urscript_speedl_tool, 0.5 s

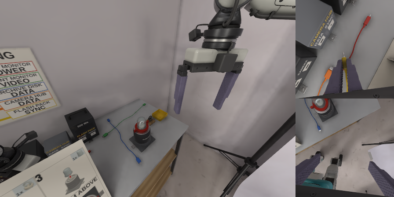R 159 182 255, 0 100 0, 99 0 16, 128. L -469 528 232, 3 96 27, 99 0 -13, 11. Base. Camera 1392, 0 51 86, 100 0 0

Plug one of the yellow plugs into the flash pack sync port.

speedl(in_tool([0.000, 0.000, 0.000, 0.00, 0.00, 0.00]), a=5) # right
rq_move(0) # right
speedl(in_tool([0.200, 0.122, 0.048, 0.36, 0.00, -1.24]), a=5) # left
rq_move(255) # left
set_base([0.000, 0.000, 0.000])
